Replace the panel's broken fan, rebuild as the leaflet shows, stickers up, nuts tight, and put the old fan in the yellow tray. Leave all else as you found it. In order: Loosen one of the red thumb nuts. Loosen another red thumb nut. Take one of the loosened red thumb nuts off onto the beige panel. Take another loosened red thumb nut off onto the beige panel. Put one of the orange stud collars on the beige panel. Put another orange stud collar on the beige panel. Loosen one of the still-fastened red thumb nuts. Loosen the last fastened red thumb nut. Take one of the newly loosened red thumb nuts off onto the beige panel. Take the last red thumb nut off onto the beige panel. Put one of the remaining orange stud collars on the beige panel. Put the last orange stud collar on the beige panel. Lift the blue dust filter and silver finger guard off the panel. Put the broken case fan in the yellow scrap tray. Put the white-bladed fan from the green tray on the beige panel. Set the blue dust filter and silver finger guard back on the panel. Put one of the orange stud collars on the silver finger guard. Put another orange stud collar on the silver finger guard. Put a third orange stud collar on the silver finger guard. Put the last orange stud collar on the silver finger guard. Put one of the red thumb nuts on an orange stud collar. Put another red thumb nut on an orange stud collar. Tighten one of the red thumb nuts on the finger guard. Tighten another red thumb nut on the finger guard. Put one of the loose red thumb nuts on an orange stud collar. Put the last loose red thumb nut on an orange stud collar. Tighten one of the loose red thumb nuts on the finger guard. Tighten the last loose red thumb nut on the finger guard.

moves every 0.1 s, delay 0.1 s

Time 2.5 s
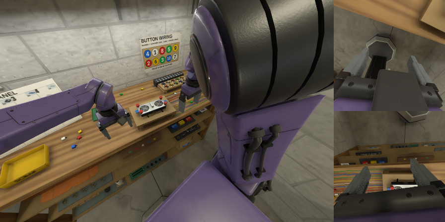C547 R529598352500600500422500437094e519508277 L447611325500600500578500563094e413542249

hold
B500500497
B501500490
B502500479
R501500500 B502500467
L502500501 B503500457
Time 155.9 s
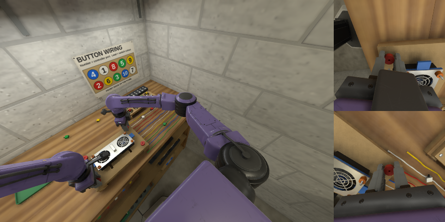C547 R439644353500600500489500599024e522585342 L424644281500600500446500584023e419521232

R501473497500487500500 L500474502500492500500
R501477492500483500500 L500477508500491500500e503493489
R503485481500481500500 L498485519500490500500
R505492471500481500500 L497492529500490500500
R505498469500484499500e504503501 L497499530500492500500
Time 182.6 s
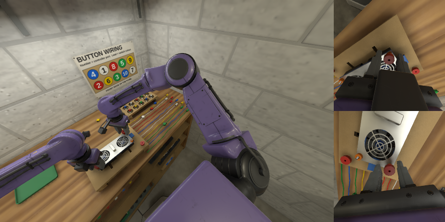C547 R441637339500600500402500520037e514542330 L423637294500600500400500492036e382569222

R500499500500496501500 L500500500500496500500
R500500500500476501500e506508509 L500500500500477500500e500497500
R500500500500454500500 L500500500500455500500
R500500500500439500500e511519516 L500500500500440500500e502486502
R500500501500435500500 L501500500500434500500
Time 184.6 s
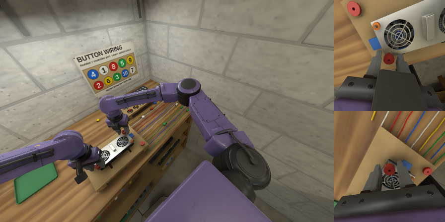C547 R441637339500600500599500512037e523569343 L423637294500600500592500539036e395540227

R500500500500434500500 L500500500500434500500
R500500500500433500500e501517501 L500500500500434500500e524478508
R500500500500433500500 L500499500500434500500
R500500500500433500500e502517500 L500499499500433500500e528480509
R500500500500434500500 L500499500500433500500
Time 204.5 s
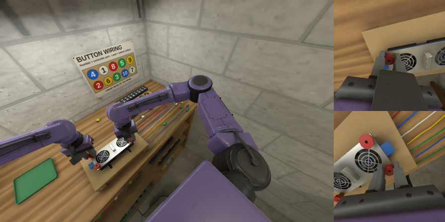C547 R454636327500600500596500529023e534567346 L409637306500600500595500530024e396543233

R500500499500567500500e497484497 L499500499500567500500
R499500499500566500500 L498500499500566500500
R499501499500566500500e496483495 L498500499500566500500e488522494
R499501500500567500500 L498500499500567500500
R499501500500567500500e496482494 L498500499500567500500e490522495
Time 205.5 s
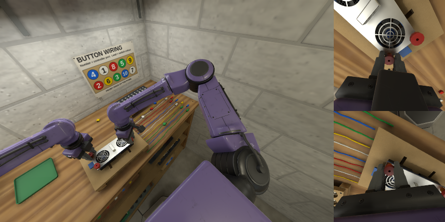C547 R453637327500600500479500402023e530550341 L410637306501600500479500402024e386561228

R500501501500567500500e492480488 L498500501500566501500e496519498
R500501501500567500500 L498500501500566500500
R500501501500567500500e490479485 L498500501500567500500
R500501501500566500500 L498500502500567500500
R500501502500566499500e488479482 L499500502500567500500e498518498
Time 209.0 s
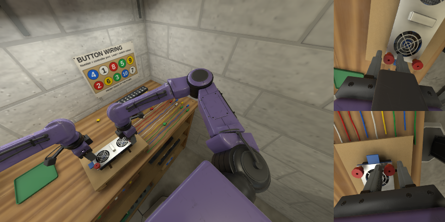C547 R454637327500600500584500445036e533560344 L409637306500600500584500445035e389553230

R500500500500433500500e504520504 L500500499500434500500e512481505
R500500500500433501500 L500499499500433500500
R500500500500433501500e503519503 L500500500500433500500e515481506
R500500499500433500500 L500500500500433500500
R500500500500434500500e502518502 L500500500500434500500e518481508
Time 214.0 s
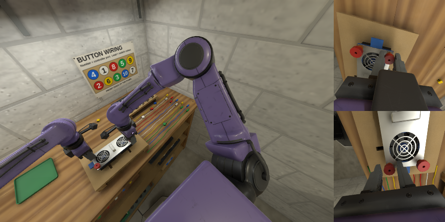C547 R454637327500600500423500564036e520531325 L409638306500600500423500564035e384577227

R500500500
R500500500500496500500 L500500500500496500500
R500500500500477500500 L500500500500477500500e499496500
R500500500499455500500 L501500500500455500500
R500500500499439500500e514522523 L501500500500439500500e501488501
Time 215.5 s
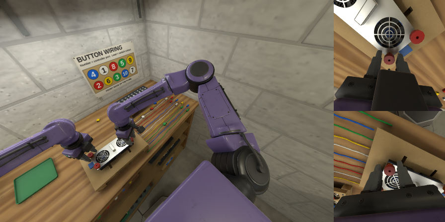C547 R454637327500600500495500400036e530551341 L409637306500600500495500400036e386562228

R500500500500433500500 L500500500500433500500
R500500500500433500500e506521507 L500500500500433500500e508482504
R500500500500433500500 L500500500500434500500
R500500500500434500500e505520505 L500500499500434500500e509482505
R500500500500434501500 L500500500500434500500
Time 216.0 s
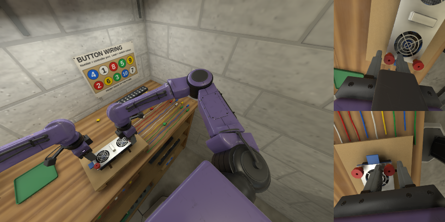C547 R454637327500600500584500445036e533560344 L409638306500600500584500445036e389554230

R500500500500434501500e504519504 L500499500500433499500e512481506
R500500500500433500500 L500499500500433500500
R500500499500433500500e502519503 L500499500500433500500e515481507
R500500500500433500500 L500500500500434500500
R500500500500433500500e503519502 L500500500500434500500
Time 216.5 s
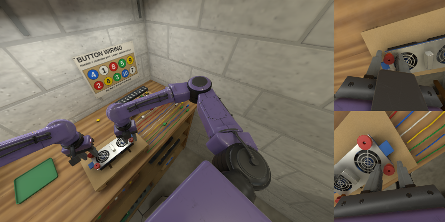C547 R454637327500600500590500544036e534568346 L409637306500600500589500545036e395544233

R500500500500433500500 L500499500500434500500
R500500500500434500500e502518501 L500499499500433500500e520482508
R500500500500438501500 L500499500500437500500
R500500500500457501500 L500500499500456500500
R500500499500478500500 L500500500
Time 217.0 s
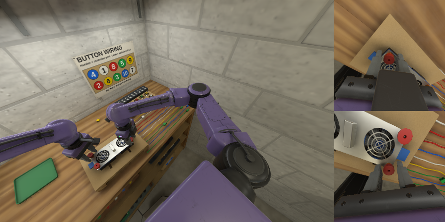C547 R454637327500600500510500599036e535576346 L409637306500600500510500600036e404536237

R500500499
R499499499500499500464 L500500500500500500464
hold
R500500500
hold
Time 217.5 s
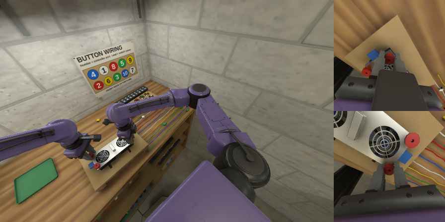C547 R454637327500600500499500600024e535577346 L409637306500600500500500600023e407534238

R500500500500504500500 L500500500500504500500
R500500500500523500500e500497500 L500500500500523500500
R500500500500545500500 L500500500500545500500
R500500500500561500500e499487500 L500500500500560499500e477518490
R500500500500566500500 L500500500500565499500
R500500501500567500500e499484499 L500500500500566499500e477522490
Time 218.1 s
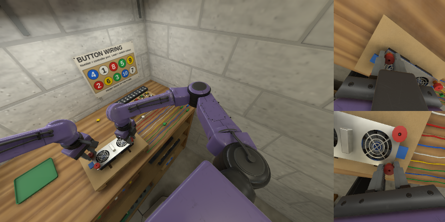C547 R454637327500600500542500591024e535574346 L409637306500600500543500590023e402537236

R500500501500567500500 L500500500500567500500
R500500501500567500500e498484498 L500500500500567500500e481523491
R500500501500567500500 L500500500500567500500
R501500501500567500500e498484497 L500500500500566500500e484523492
R501500501500567500500 L500500500500566500500
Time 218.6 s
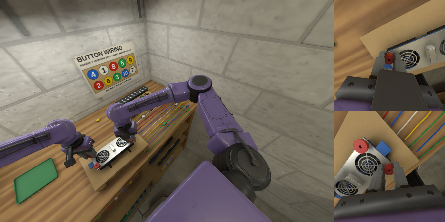C547 R454637327500600500600500509024e534566346 L409637306500600500600500509023e393547232

R501500501500566500500e497483496 L500500500500567500500e487522493
R501500501500566500500 L500500500500567500500
R501500501500567500500e496482495 L500500500500567500500
R501500501500567500500 L500500500500566500500e492520496
R502500501500567499500 L500500500500566500500
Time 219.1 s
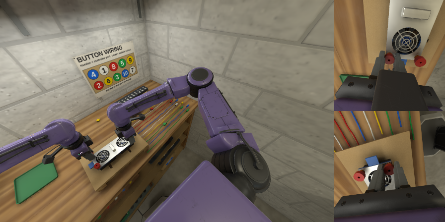C547 R453637327499600500550500413024e532556343 L409638306500600500549500413023e387558229

R502500501500567499500e494480492 L500500500500567500500e494520497
R502500500500567499500 L500500500500567500500
R502500500500567499500e493480490 L500500500500567500500e494519498
R502500500500567499500 L500500500500566500500
R502500500500567500500e492479488 L500500500500567500500e497519498
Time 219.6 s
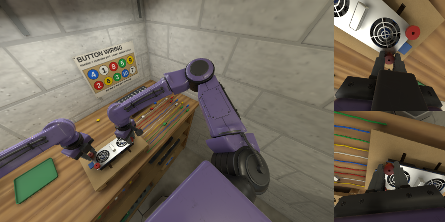C547 R453637327500600500450500413024e529547339 L409637306500600500450500413023e385566227

R502500500500566500500 L500500500500567500500
R502500500500566500500e490478485 L500500500500567501500e498518498
R502500500500567500500 L500500500500567500500
R501500499500567500500e488479482 L500500500500566500500e498517498
R501500499500567500500 L500500500500567500500
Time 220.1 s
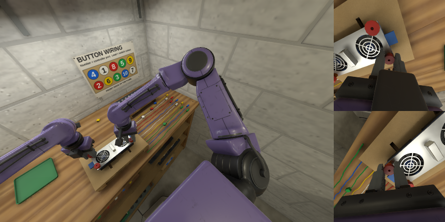C547 R453637327500600500401500489024e525539333 L409638306500600500401500489023e384572227

R501500500500563500500e490486485 L500500500500563500500e499516499
R501500500500544500500e490486484 L500500500500544500500
hold
L500500500500506500500
hold
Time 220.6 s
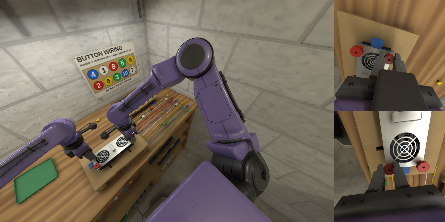C547 R454637327500600500423500564024e521531326 L409638306500600500423500564023e384578227

hold
R501500500500500500513 L500500500500500500513
hold
hold
hold
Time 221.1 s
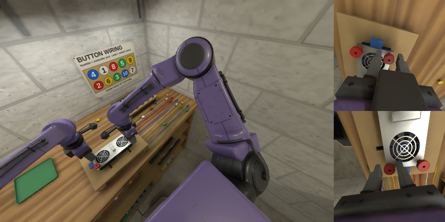C547 R454637327500600500423500564037e521531326 L409638306500600500423500564036e384578227

R500500500500496500500 L500500500500496500500
R500500499500477500500 L500500500500477500500
R500500499500455500500e509515516 L500500500500455500500e500490500
R500500500500439500500 L501499500500439500500
R500500501500434500500e514524523 L501500500500434500500e501485501
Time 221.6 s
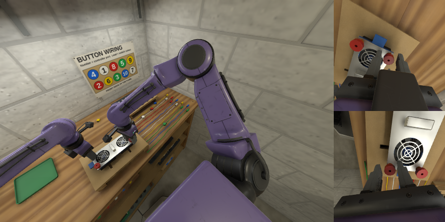C547 R454637327500600500406500534037e522533328 L409638306500600500406500534036e384576227

R500500501500433500500 L501500500500433500500
R500500500500434500500e512525519 L500500500500433500500e502485501
R500500500500434500500 L500499500500434500500
R500500500500434500500e509524515 L500499500500434500500e504485501
R500500500500433500500 L500499500500433500500
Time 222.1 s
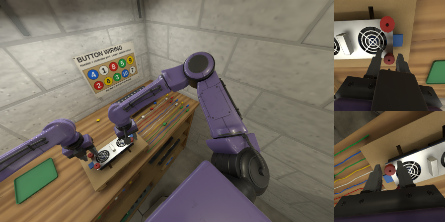C547 R454637327500600500423500437037e528544337 L409638306500600500423500437036e384569227

R500500500500433500500e508523512 L500500500500433500500e504484502
R500500500500433500500 L500500500500433500500
R500500500500434500500e506523509 L500500500500434500500e505483504
R500500500500434500500 L500500500500433500500
R500500500500434500500e505522507 L500500500500433500500e507483504
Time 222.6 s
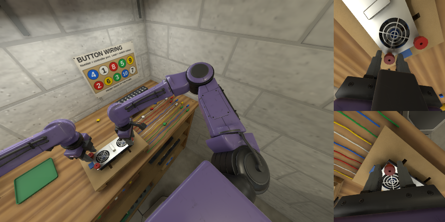C547 R454637327500600500516500401037e531553342 L409638306500600500516500401036e386561228

R500500499500433500500 L500499500500433500500
R500500499500433500500e504520506 L500499499500434500500e509482505
R500500500500433500500 L500499500500434500500
R500500500500434501500e504519504 L500500500500433499500e510482506
R500500500500434501500 L500500500500433499500
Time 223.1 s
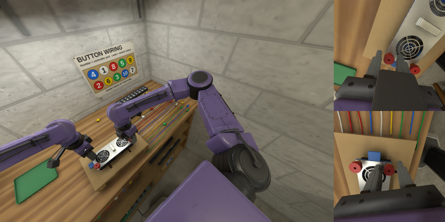C547 R454637327500600500593499464037e533562345 L409638306500600500593501463036e390552230

R500500500500433501500e503519503 L500500500500433500500e513481506
R500500500501433500500 L500499500500434500500
R500500500500433500500e502518502 L500499500500434500500
R500500500500434500500 L500499500500433500500
R500500500500434500500e502520501 L500500500500433500500e519481508
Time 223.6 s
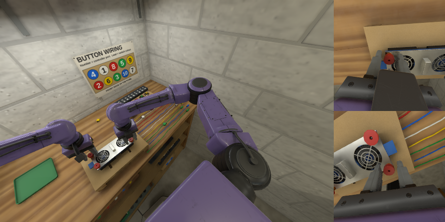C547 R454637327500600500578500562037e534570346 L409637306500600500579500562036e396543233

R500500500500433500500 L500500500500433500500
R500500500500437500500 L500500500500438500500
R500500500500456500500e501512500 L500500499500457500500e514488506
L500499499500479500500
R500500499
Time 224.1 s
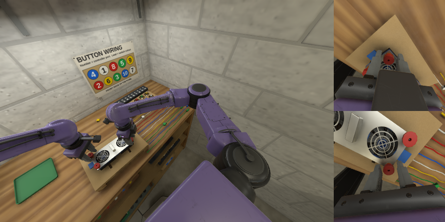C547 R454637327500600500502500600037e535577346 L409638306500600500501500600036e406535237

R499500499500499500464 L500500500500499500464
hold
hold
hold
R500500500500504500500 L500500500500504500500
R500500500500524500500 L500500500500524500500
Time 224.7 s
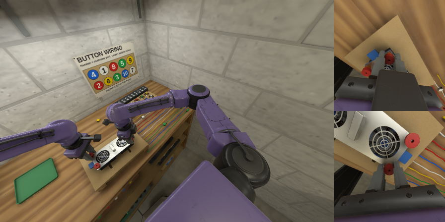C547 R454637327500600500499500600023e535578346 L409638306500600500499500600024e406535237

R500500500500546501500e500489500 L500500500500546500500e483513492
R500500500500561501500 L500500500500561500500
R500500500500565500500e500485500 L500500500500565500500e477521490
R500500500500566500500 L500500500500566499500
R500500500500567500500e500484499 L500500500500567500500
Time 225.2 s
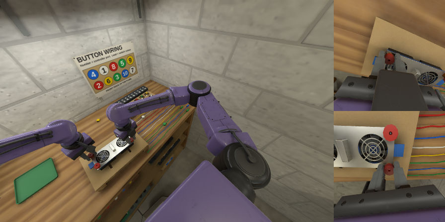C547 R454637327500600500560500580023e535573346 L409638306500600500560500580024e399540235

R501500500500567500500 L500500500500567500500
R501500501500567500500e499484498 L500500500500567500500e484523493
R501500501500567500500 L500500500500566500500
R501500501500567500500e498484497 L500500500500566500500e486524494
R501500501500567500500 L500500500500566500500
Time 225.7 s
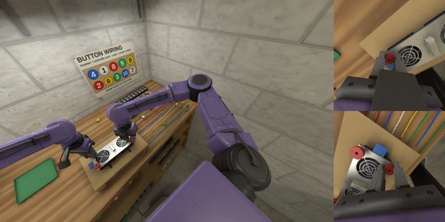C547 R454637327500600500599500488023e534565345 L410638306500600500599500488024e392549231

R501500501500566500500e497483496 L500500500500567500500
R501500500500567500500 L500500500500567500500
R501500500501567500500e496482495 L500500500500567500500e493519496
R501500500501567500500 L500500500500567500500
R501500500501566500500e495481493 L500500500500566500500e494521497
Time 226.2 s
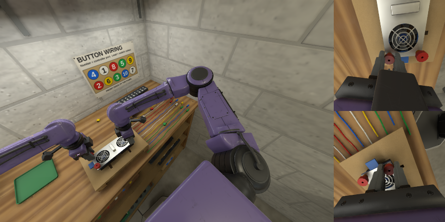C547 R453637327500600500540500408023e532557343 L409638306500600500540500408024e387558229

R501501500500566500500 L500500500500566500500
R501501500500567500500e493479490 L500500500500566500500e495520497
R501501500500567500500 L500500500500567501500
R501501500500567499500e492479488 L500500500500567501500e497518498
R501501500500567499500 L500500500500567500500
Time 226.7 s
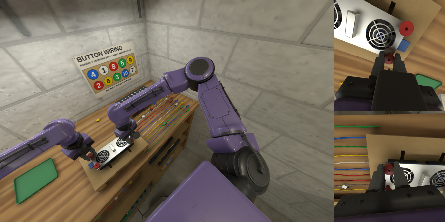C547 R453637327499600500433499425023e528545338 L409638306500600500434500425024e385568227

R501501500500567499500e490478485 L500500500500567500500e498518498
R501501500500567499500 L500500500500568500500
R501501500501567499500e488478482 L500500500500568500500e499518498
R501501500501568499500 L500500500500568500500
R501501500501565500500e487480480 L500500500500564500500
